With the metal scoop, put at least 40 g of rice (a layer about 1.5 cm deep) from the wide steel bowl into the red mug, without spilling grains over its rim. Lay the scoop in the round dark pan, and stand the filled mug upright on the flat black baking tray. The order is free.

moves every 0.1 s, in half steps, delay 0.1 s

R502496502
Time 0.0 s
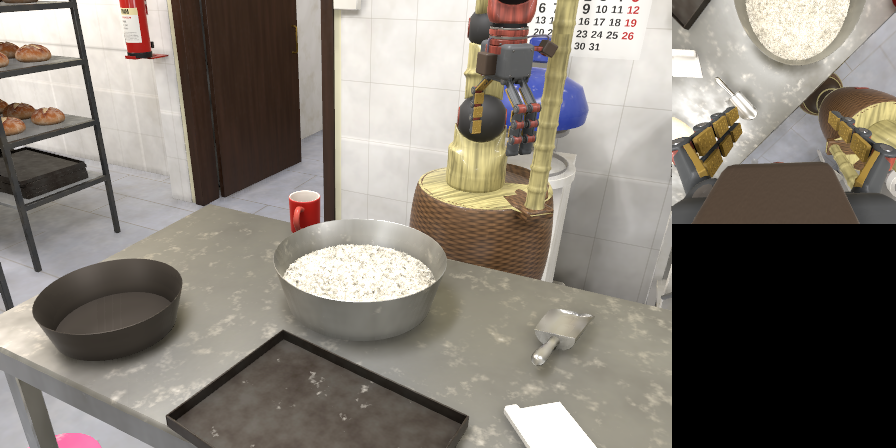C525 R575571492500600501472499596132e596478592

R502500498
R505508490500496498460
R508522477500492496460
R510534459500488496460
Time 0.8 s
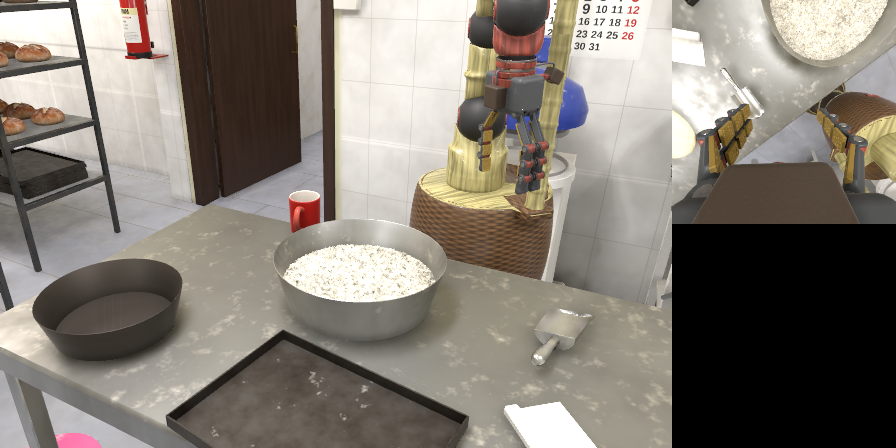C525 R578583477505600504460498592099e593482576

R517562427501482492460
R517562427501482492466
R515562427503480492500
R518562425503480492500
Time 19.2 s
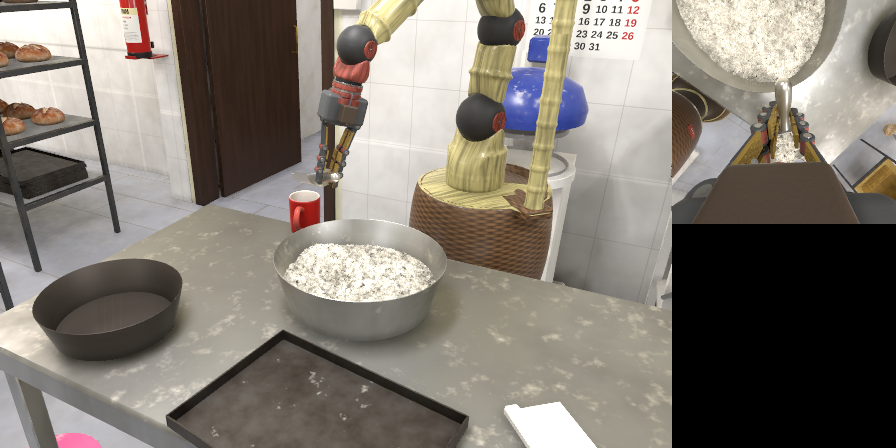C525 R497601532478597491408476469018e585482594

R498524518485500488500
R496518522481498486500
R495506526477498486500
R493490527473500487500
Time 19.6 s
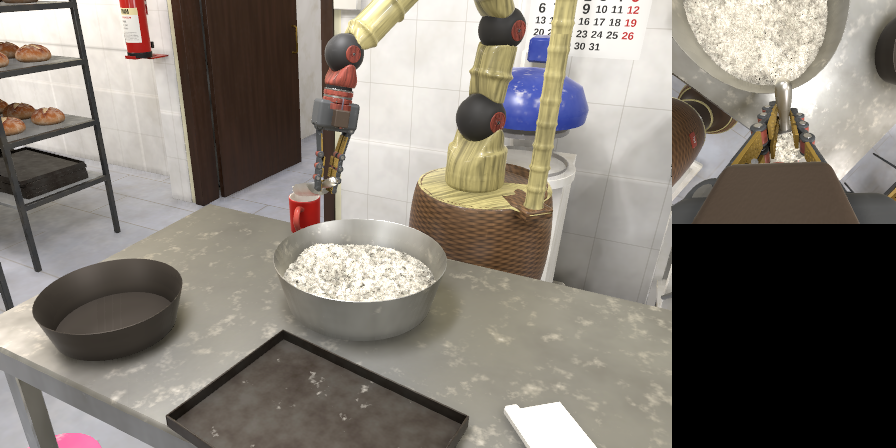C525 R497605535486597480406481471018e583482595

R493480529471500489500
R491472531471500491500
R491474531473500489500
R489474531473500489500
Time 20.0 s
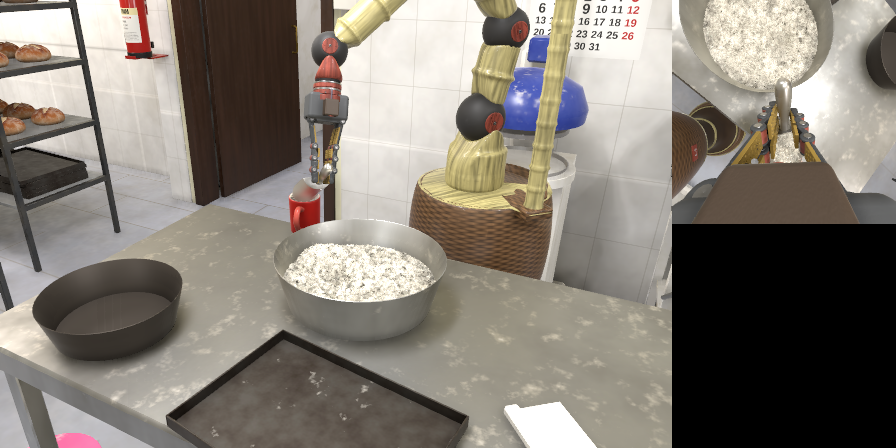C525 R495601541495590457404484475018e582483599

R489476533471500489500
R486476537471500489500
R488476539471500489500
R488478539471498489500
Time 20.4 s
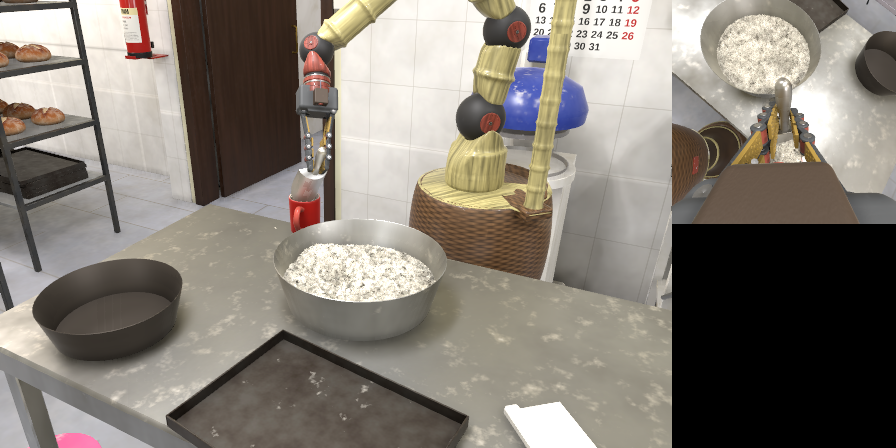C525 R492597547502581441403486478018e579484601

R488480539471498489500
R486482539469500487500
R486484539469500487500
R488486539469500489500
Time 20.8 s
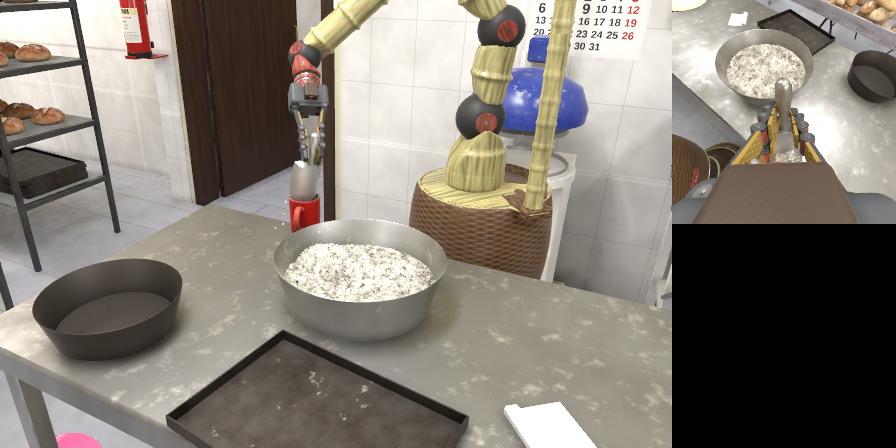C525 R489593555509564423402491481018e567488606

R488488539471500489500
R488490539471500489500
R488492539471500489500
R488494539469500489500
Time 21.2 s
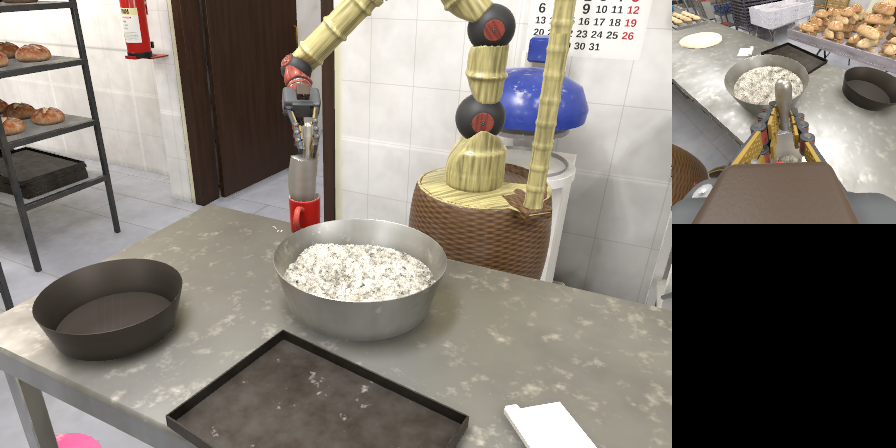C525 R486592562513548413402495482018e559491610

R488496539469500489500
R488498535471498489500
R491498531475498489500
R494496519485500492500
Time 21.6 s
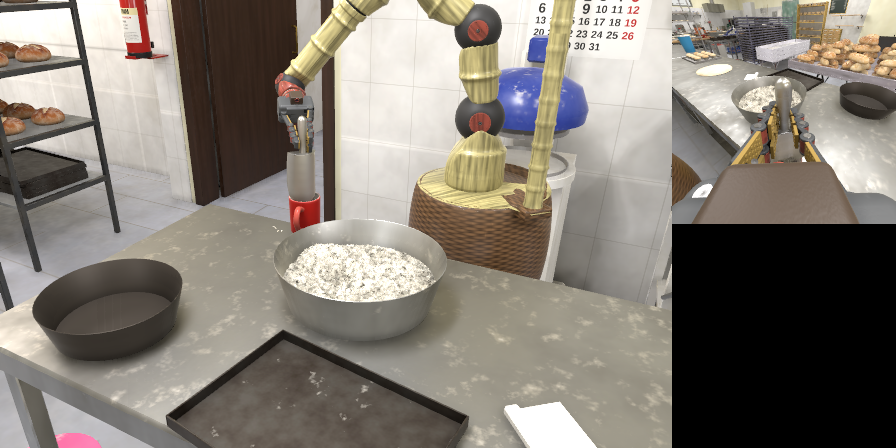C525 R482591571517525405402500482018e544501619

hold
R507490489506500503500
R515486475515500508500
R518482464527500511500
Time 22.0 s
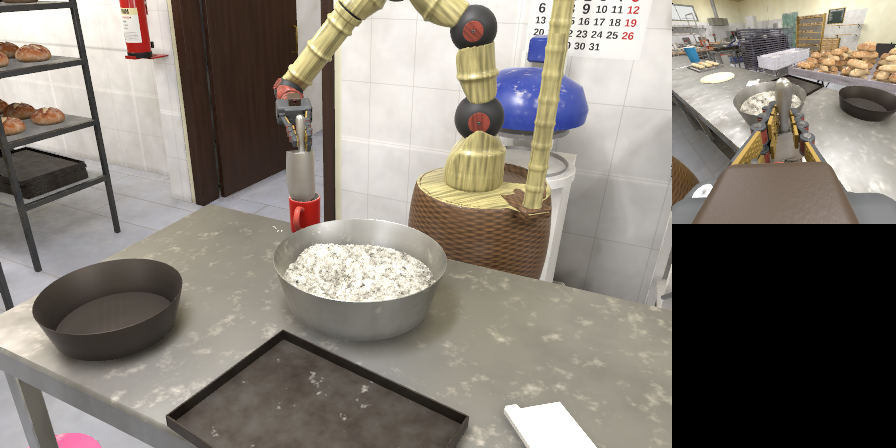C525 R483590570517527405402499482018e546499618

R521484456533500513500
R521484452537500514500
R521488454537500514500
R519488454537500516500
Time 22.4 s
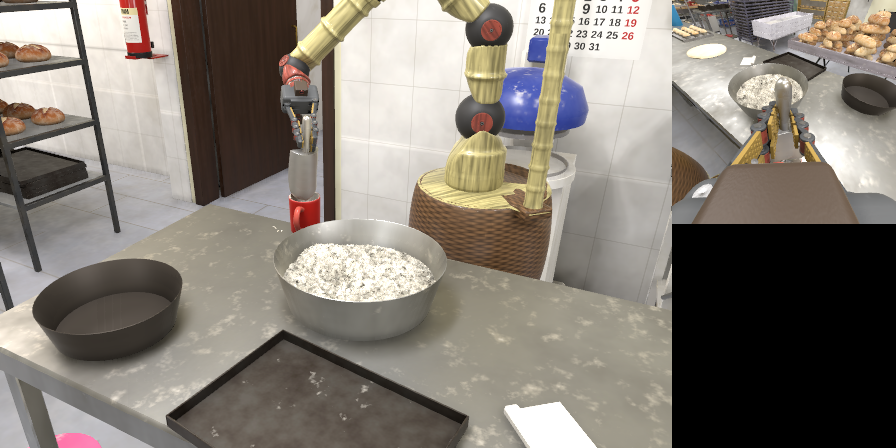C525 R486588562514548413402495482018e557492612

R519488454537500516500
R521486454537502516500
R523486456537502514500
R523488456537500514500
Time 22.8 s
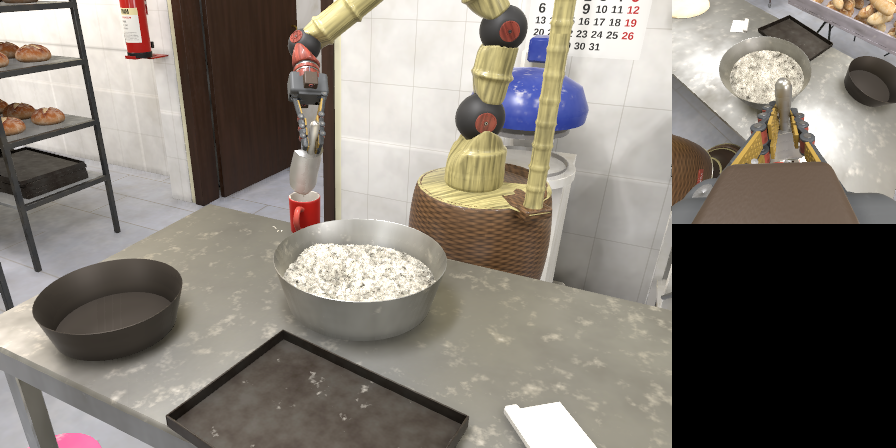C525 R491587551506572431403489480018e577484604

R521492454535500514500
R524494446529500513500
R528496439523500510500
R538500425517500508500
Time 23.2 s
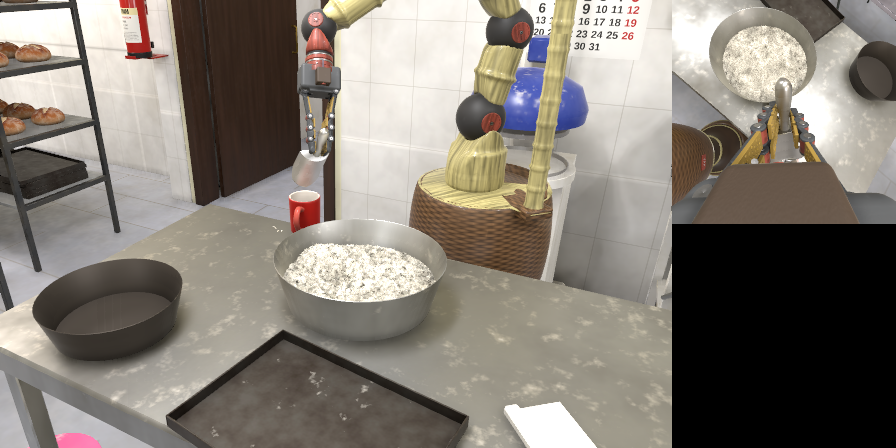C525 R494586541500585448404485477018e585482602

R543500414510500505500
R548502406506500503500
R548502404504500500500
R548504404504500500500
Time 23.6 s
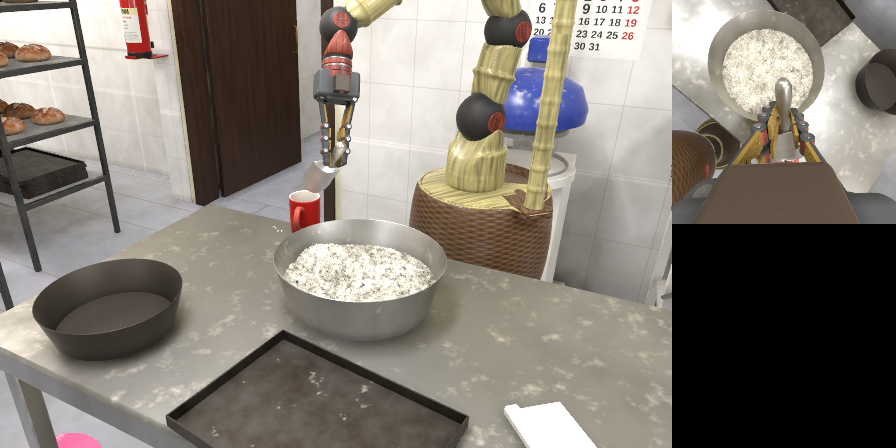C525 R503587523496590456404484476018e589481600

R548502402504500502500
R550502403504500502500
R550502403504498502500
R548504404504498500500
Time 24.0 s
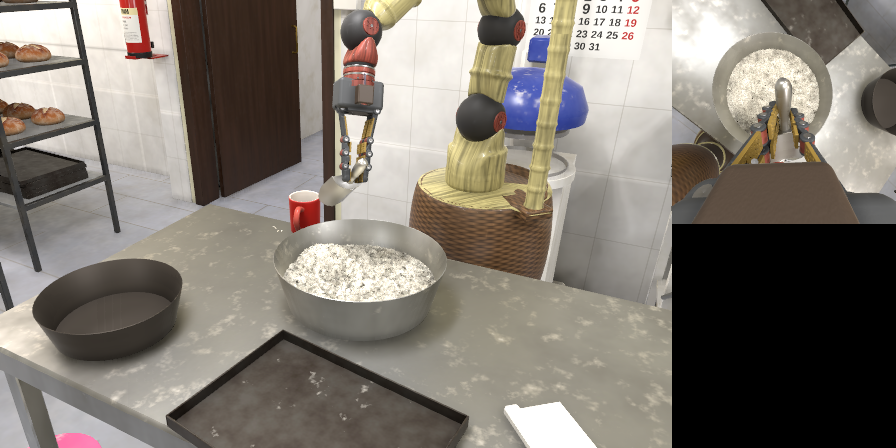C525 R514589500494591460405483475018e587481593

R548504404504500500500
R548506404504500500500
R548504404504500502500
R548504404506500503500
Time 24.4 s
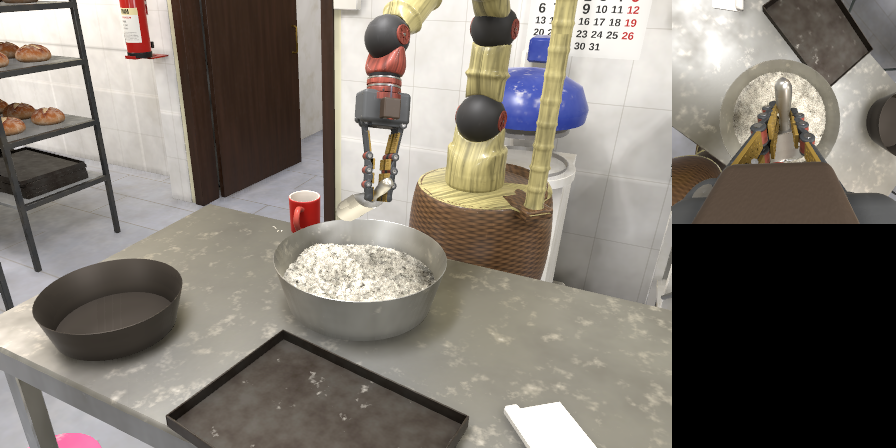C525 R522590482493593464405483474018e584482586

R548502406506500503500
R545504414504500500500
R538502425502500500500
R527500449
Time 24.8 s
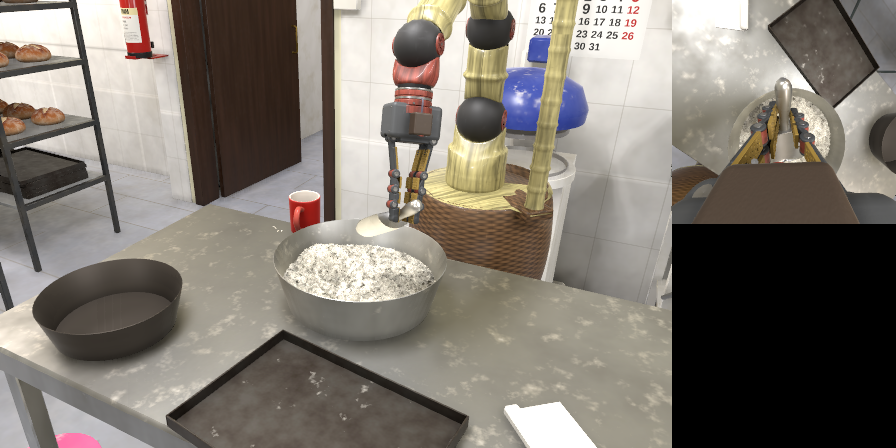C525 R531592462491594468405482474018e582485573

R517498470500498500500
R509496489
R504496498500500500500
hold
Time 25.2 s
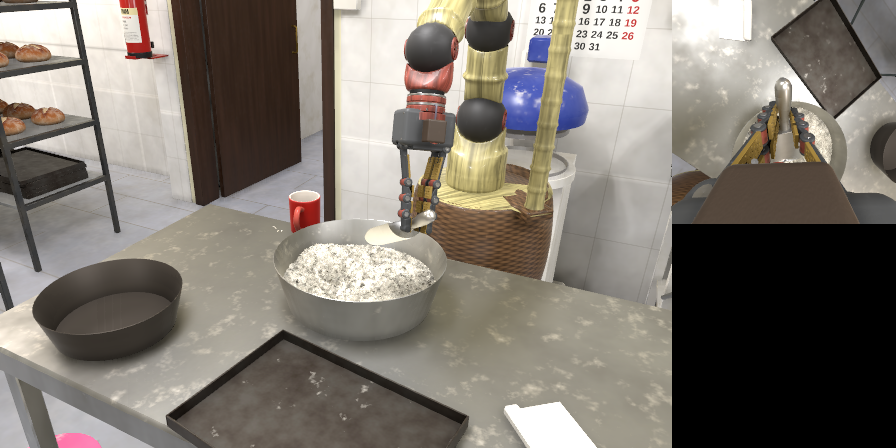C525 R534592456491594468405482473018e581487567

hold
hold
hold
hold
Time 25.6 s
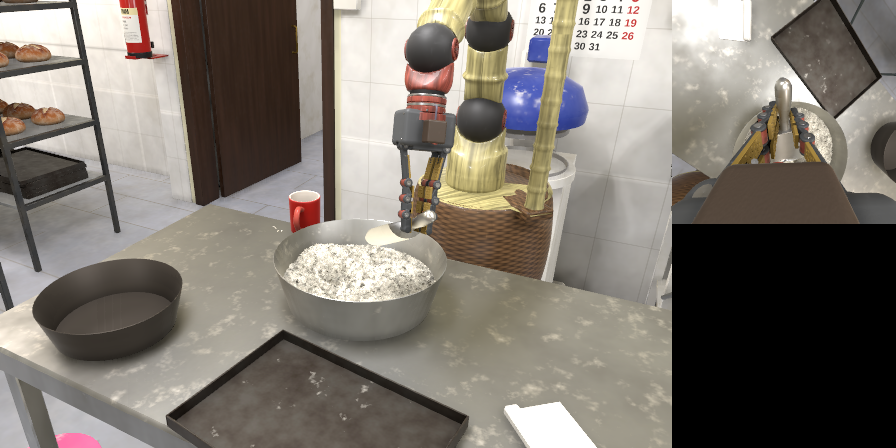C525 R534592456491594468405482473018e581487566

R499504506498500500500
R499516510496500500500
R499538514492500499500
R496552516490500499500
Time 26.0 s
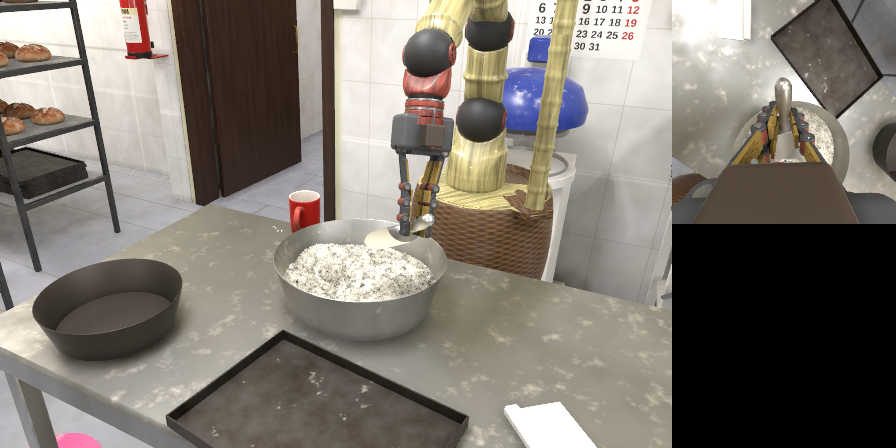C525 R534595456492594467405482474018e581487567

R494564521492500497500
R491566525
R491564529502500502500
R491558529508500505500
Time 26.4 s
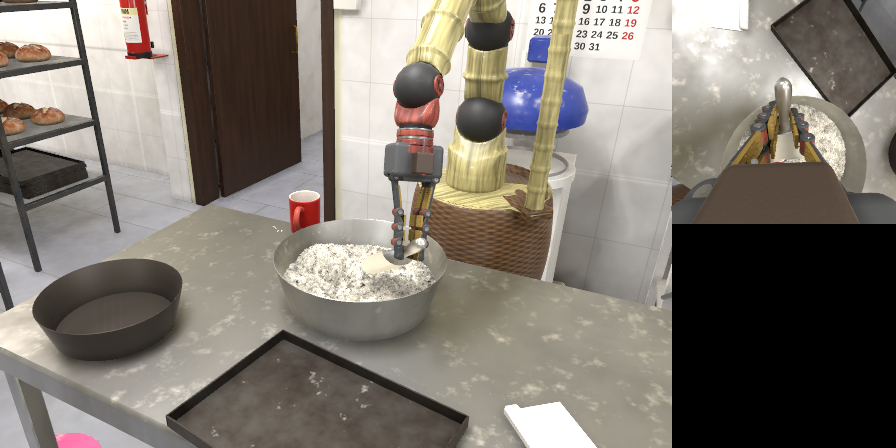C525 R532609460493592463405483474018e579489566

R491550533513500507500
R488546535519500508500
R488546537523502508500
R488546541525502511500
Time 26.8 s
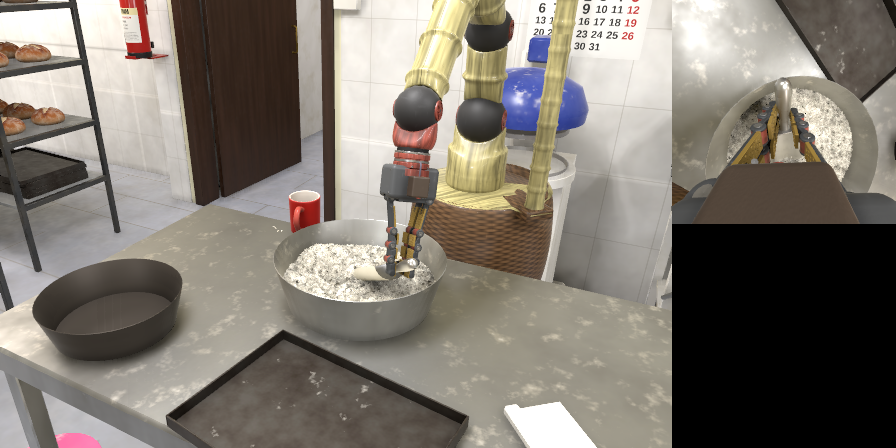C525 R530620467489596473406481472018e577492563

R486542543527500511500
R485536547529500511500
R486532543531502513500
R488528537531502513500
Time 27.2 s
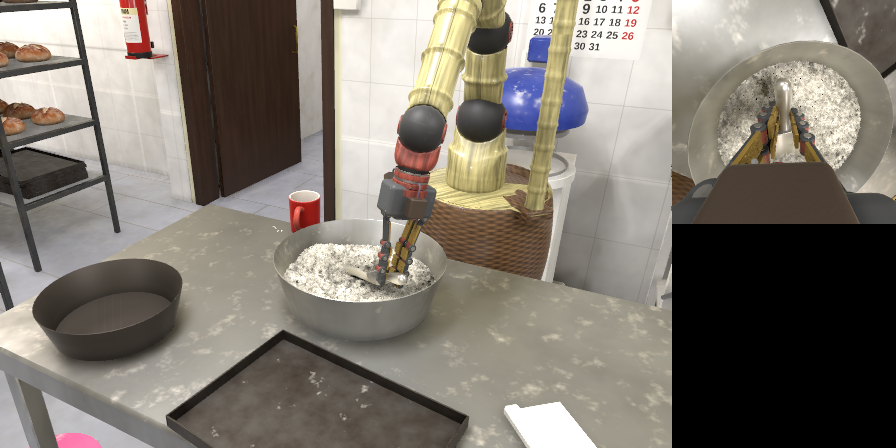C525 R527629475481598492407480468018e575496556

R493522525533500513500
R496514516535500514500
R499502508535500516500
R502490502535500516500
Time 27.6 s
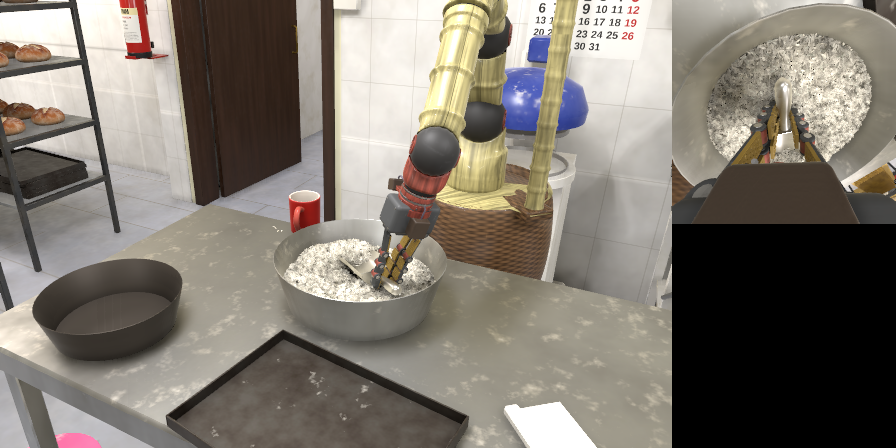C525 R525633479472595515409479464018e575501547

R506476499537500516500
R506468497537500516500
R504468496537500516500
R504468498535500514500
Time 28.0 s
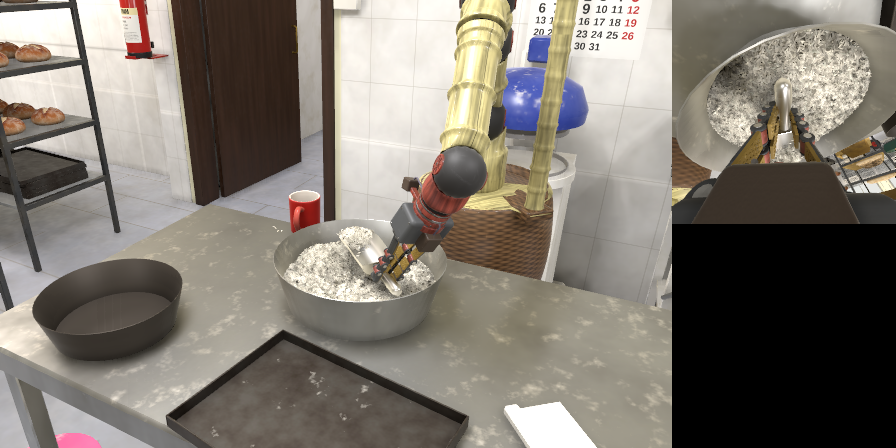C525 R525628478461582541412479457018e577510533

R504470500531500513500
R504470498523500510500
R504470496510500505500
R507466491494500497500
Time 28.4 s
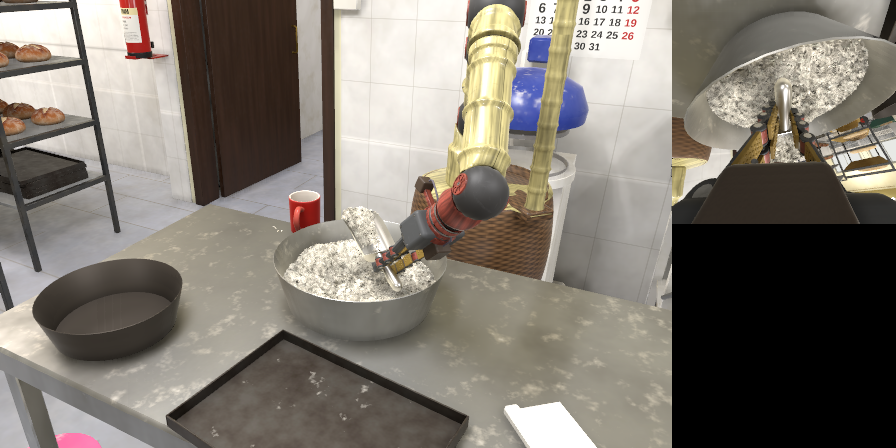C525 R526624477456572554413480454018e578515526

R507462489479500492500
R507460487469500487500
R507456487465500486500
R507454489465500486500
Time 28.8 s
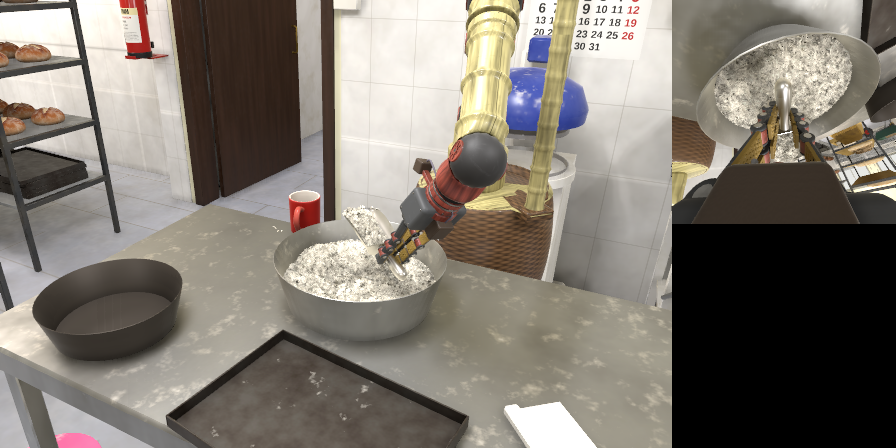C525 R527617474461582541412479457018e579508533

R505454492465500486500
R502456496463500484500
R502456502463500484500
R499456506463500486500
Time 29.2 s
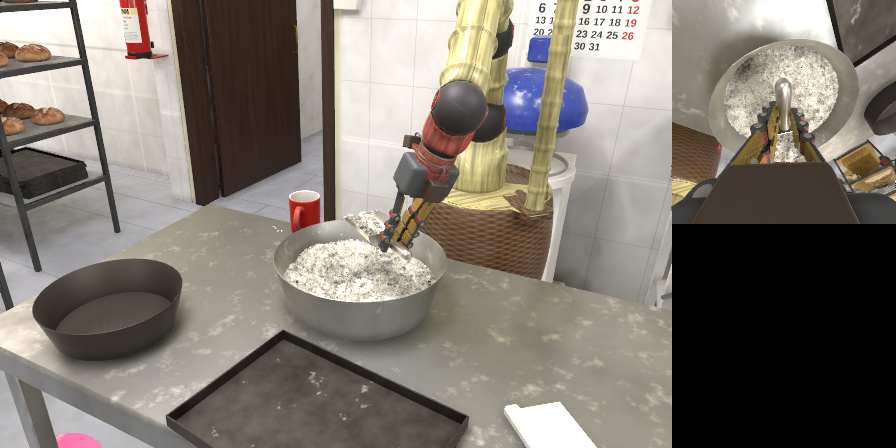C525 R527609472470594518410478463018e579497547

R499456508465500486500
R499458512465500486500
R496460516465498486500
R496462518467498487500
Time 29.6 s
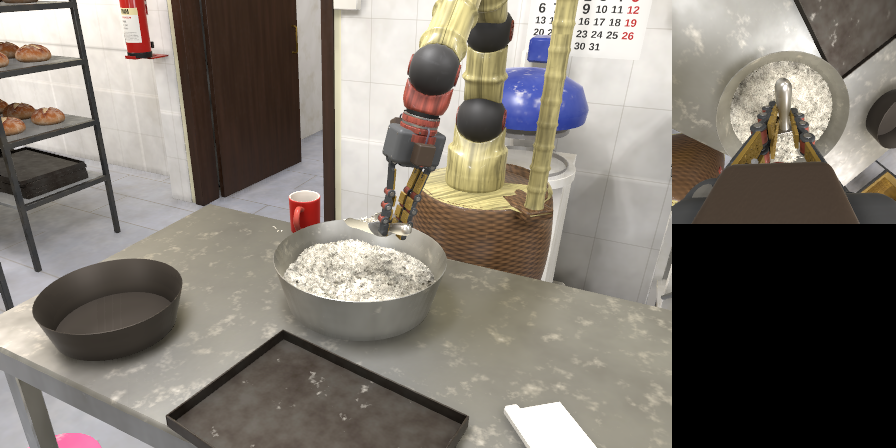C525 R527602474480598492407479469018e581489564

R497464514479500490500
R499468508490500495500
R502476498508500503500
R505482494519500508500
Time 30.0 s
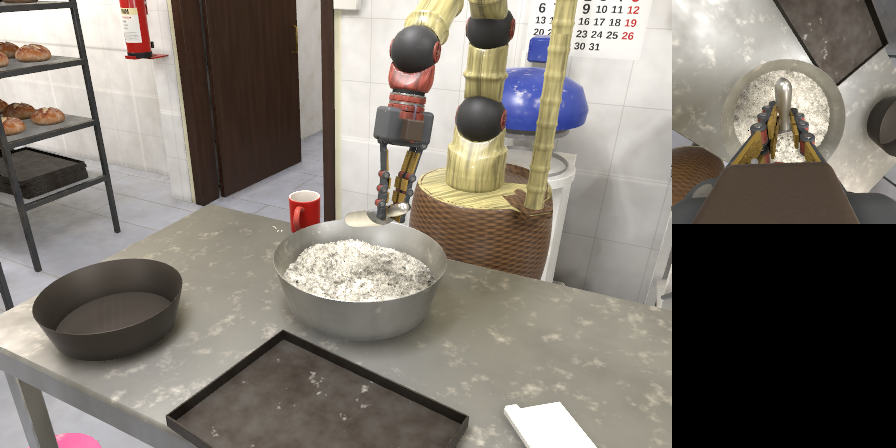C525 R526595476486597479406480471018e582485574

R500486504523500510500
R492488523521500510500
R479488552513500507500
R466488573508500503500
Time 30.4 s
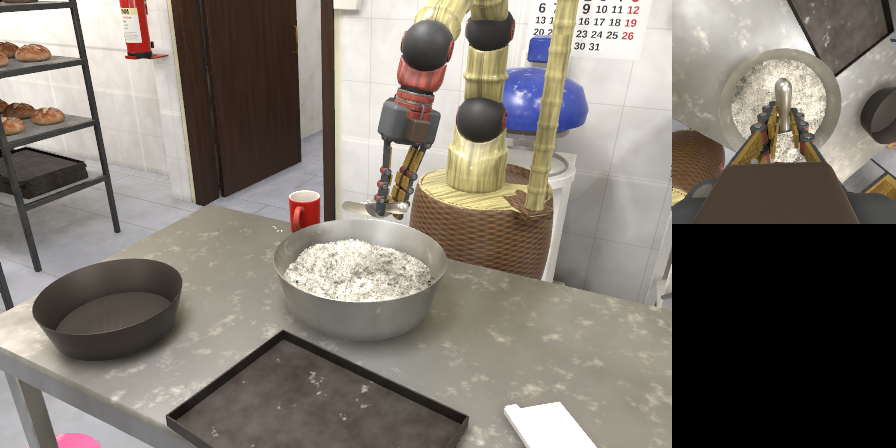C525 R525594477480598494408479468018e582486570

R459492590
R456496594
R456496594
R456496592502502502500
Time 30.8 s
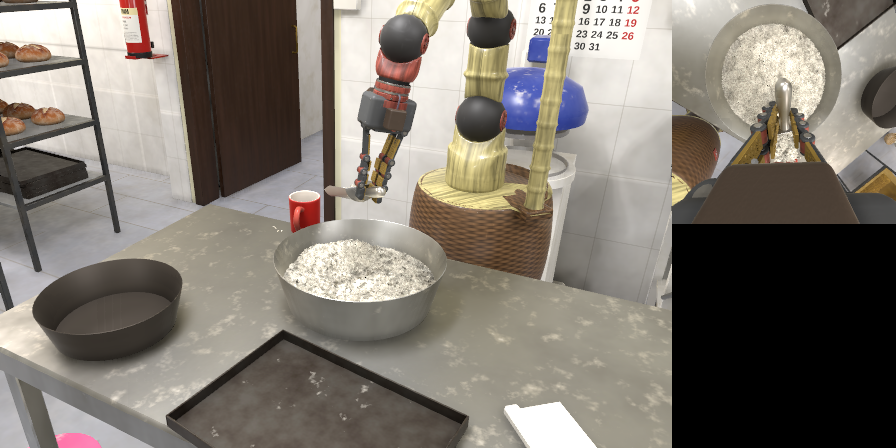C525 R515593497480598495408479467018e583483581

R456494594
R456496594
R457496590
R461502584502500500500
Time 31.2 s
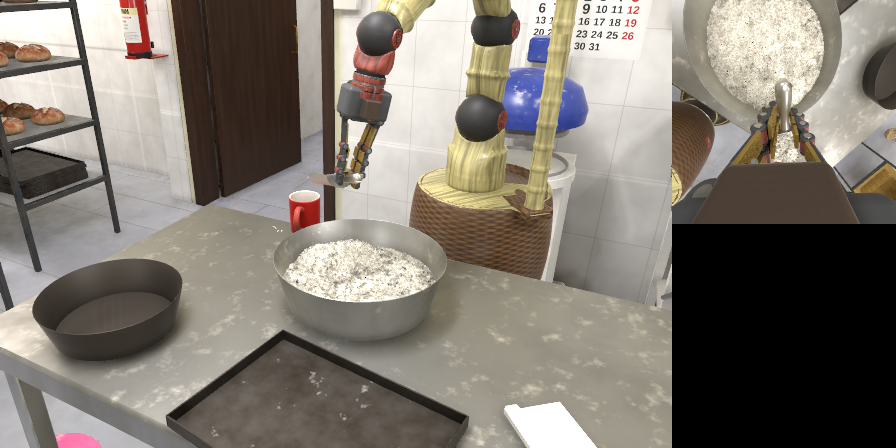C525 R506593516480598495408479468018e585481590

R466508573
R472518561
R479522546
R484522535
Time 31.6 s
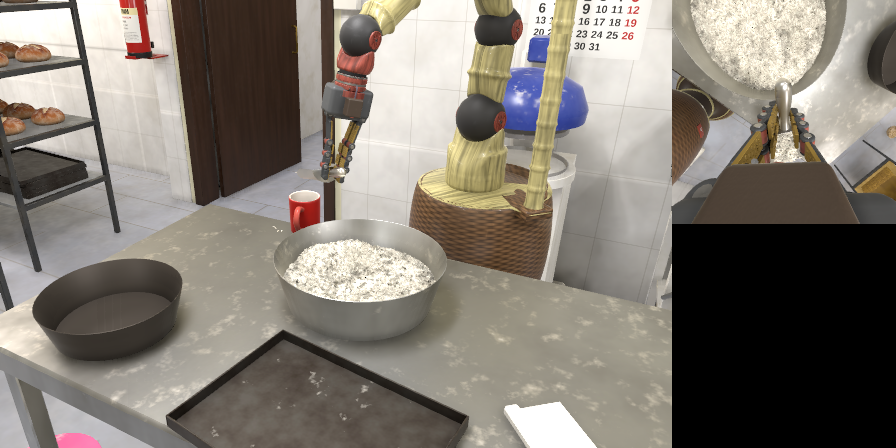C525 R500596528480598495408479468018e585481592

R491514525500500502500
R494508518
hold
hold
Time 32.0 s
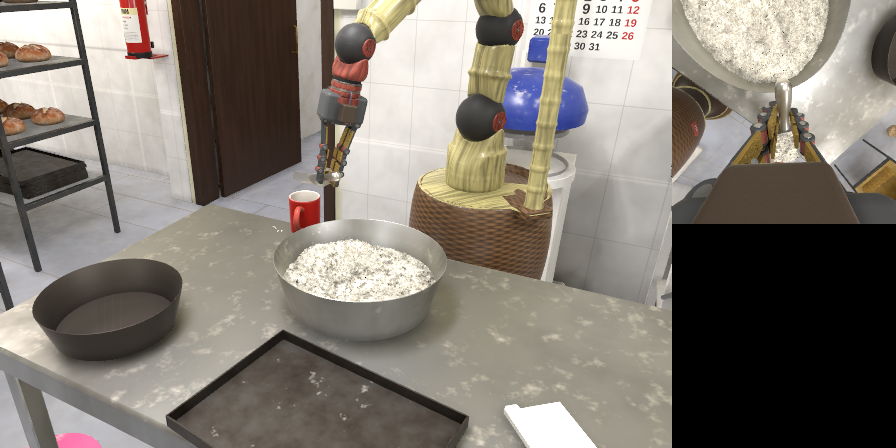C525 R498599532479598494408479468018e585481593

hold
hold
R501502506498500500500
R499510508496502498500
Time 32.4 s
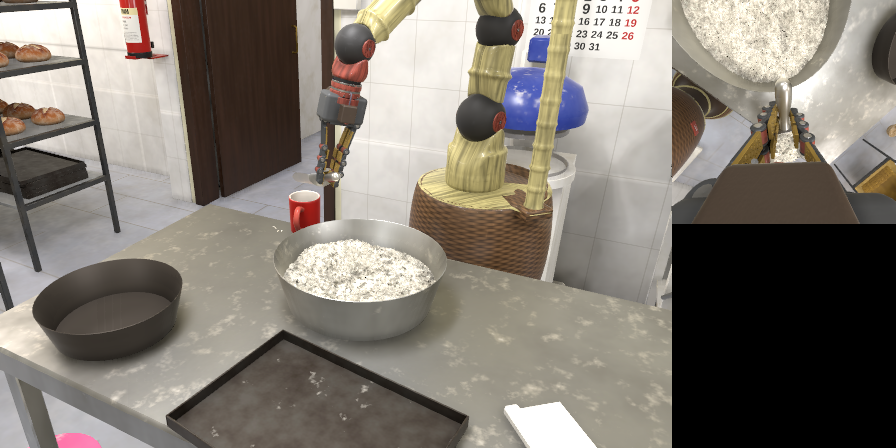C525 R498600532479598495408479468018e584481593

R499518514490502495500
R496522516485500492500
R496518522479500492500
R493508525477502490500
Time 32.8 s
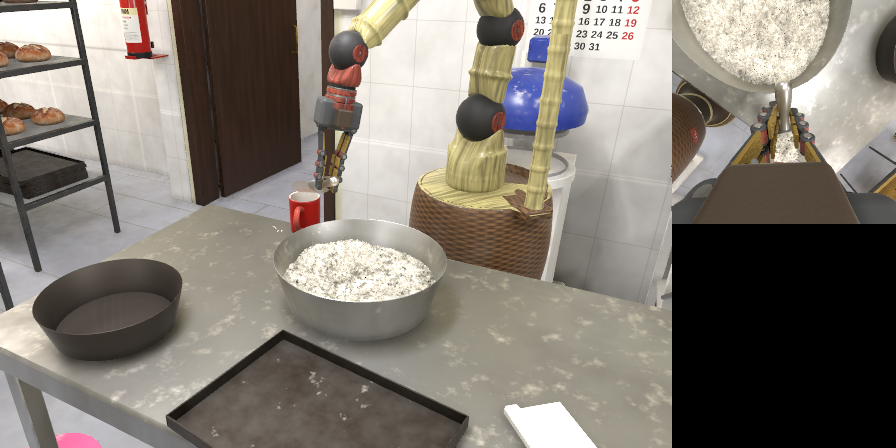C525 R497604534484598486407480470018e583482594

R493492527475502489500
R491480527473500489500
R491474529471500491500
R491472531471500489500
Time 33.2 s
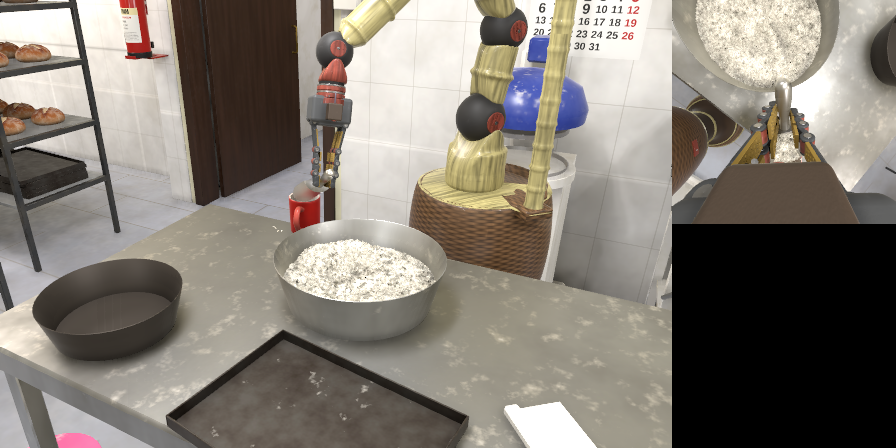C525 R495603539492593465405483475018e583482598

R489474533473500489500
R487474533473500489500
R488478535471500489500
R488478537471500489500
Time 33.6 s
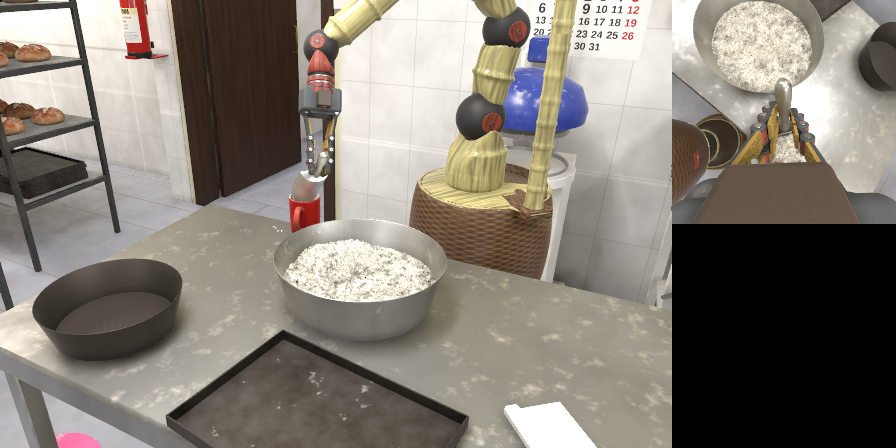C525 R493598545499586448404485478018e581483600

R488478537471500489500
R488478537471500489500
R488480539471500489500
R486482541471500489500
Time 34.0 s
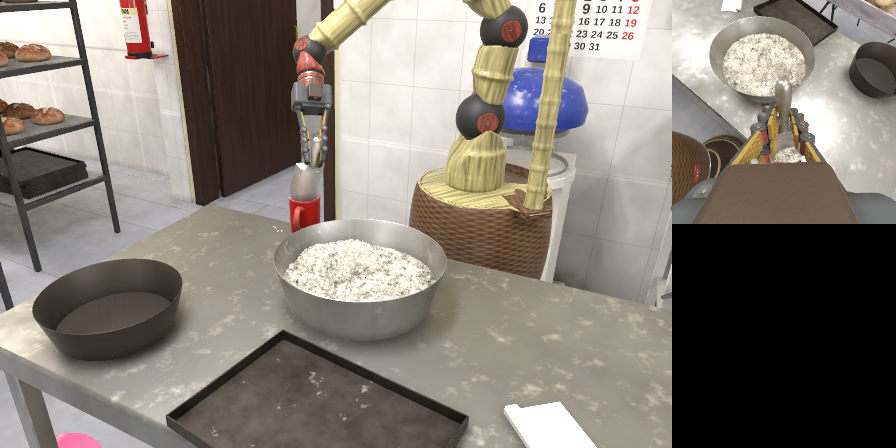C525 R490594552505572431402489481018e574485603

R488486539471500487500
R488488539471500487500
R488490539471500489500
R486490539469500491500
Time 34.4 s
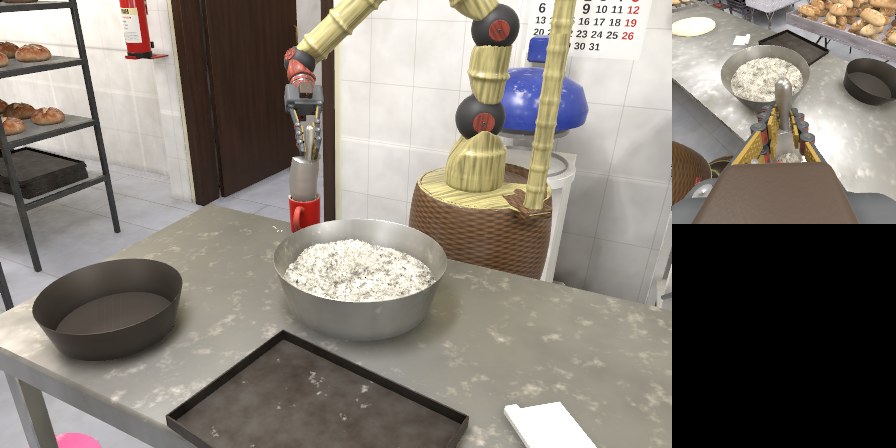C525 R487592560511556418402494483018e564489608

R488494539469500489500
R488496539471500489500
R488496537473500489500
R491496531475498489500
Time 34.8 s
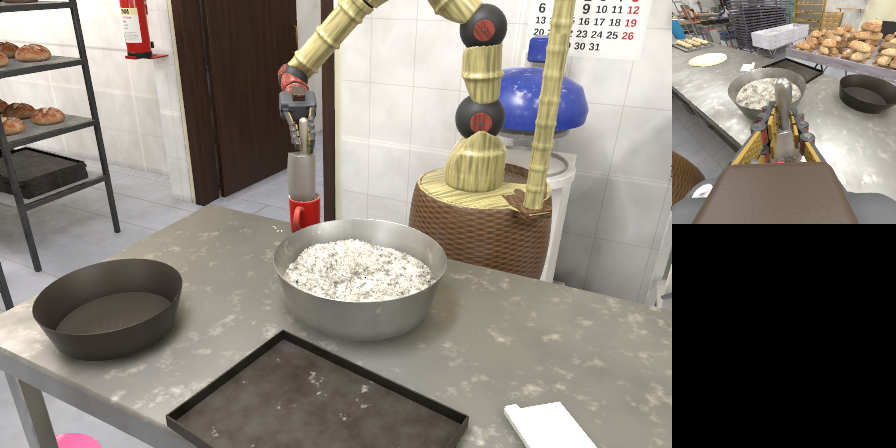C525 R484591568514536408401498484018e552495615

R494498523481500492500
R497498514488500495500
R504492496500500502500
R512488481512500505500
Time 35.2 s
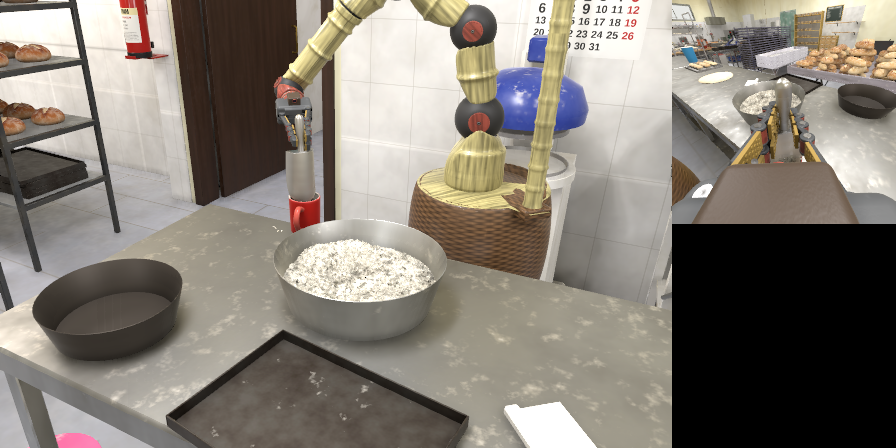C525 R482591572516524404401502484018e544500620

R518486466523500510500
R518484458531500511500
R519484454535500514500
R521486454537500514500
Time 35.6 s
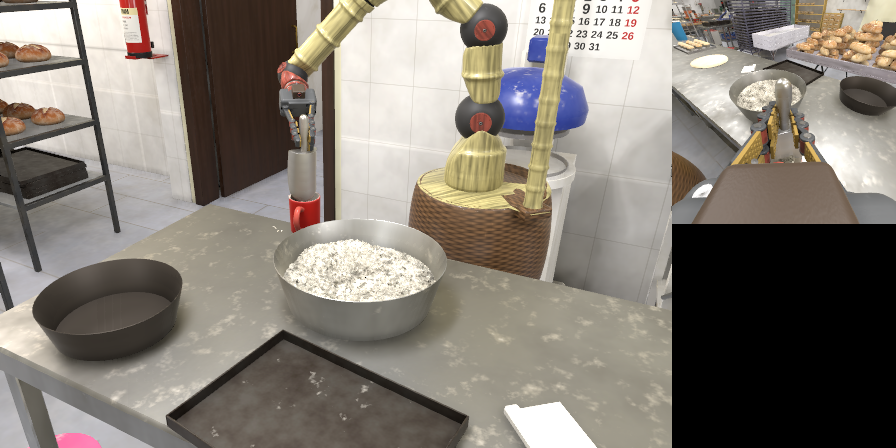C525 R485589565514541410401497484018e553494614

R521488454537500514500
R521488456535500514500
R519486456535500516500
R521488456537500516500
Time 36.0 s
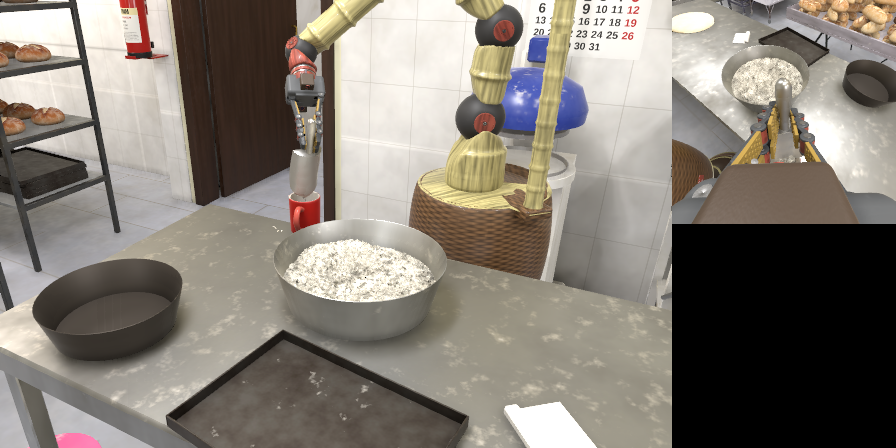C525 R489587556509564424402492482018e569486607

R521488456537500516500
R519490456535500514500
R509494455533496513500
R497500449531490511500
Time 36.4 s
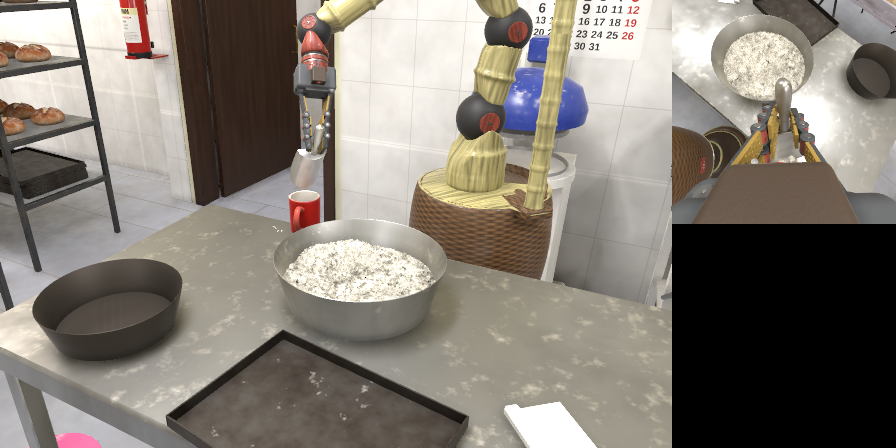C525 R492586546501582443403487479018e582482602

R478504437527484511500
R463510428523478508500
R452514423519472508500
R446516422518468506500
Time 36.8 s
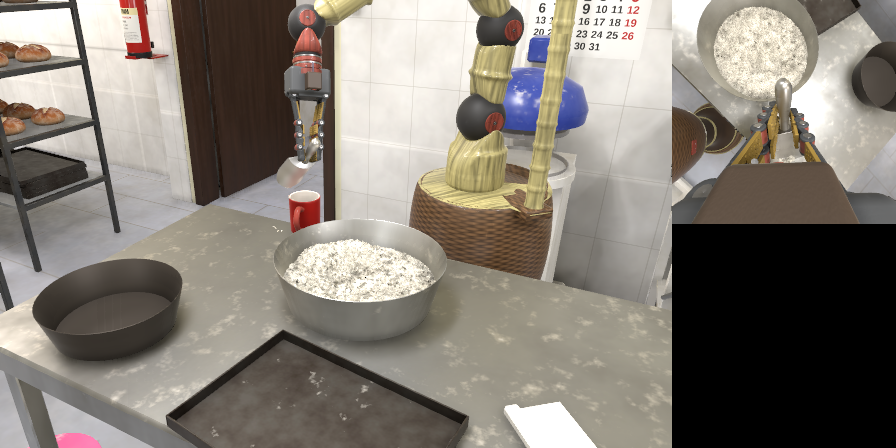C525 R487588532502592461408486463018e577482597

R445514424515466508500
R447516428515466510500
R449516430515468512500
R446516434515468512500
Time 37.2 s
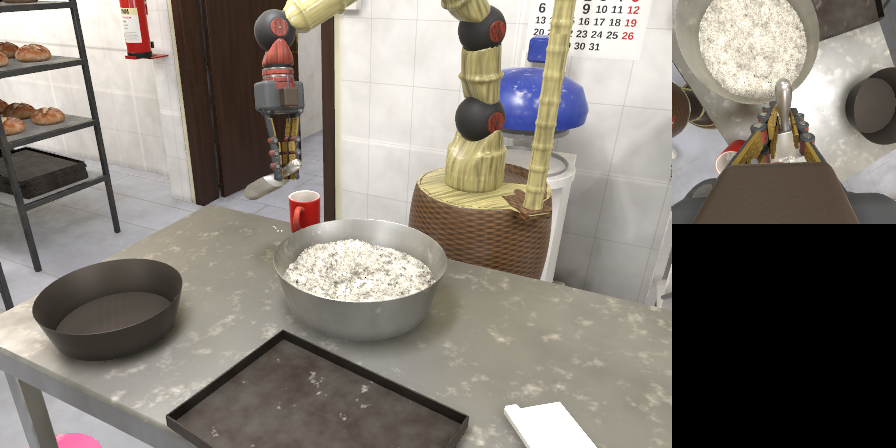C525 R473593514505597475423488438018e556490581

R446518436515468512500
R444520440513468513500
R443520444513468515500
R441520448513466515500
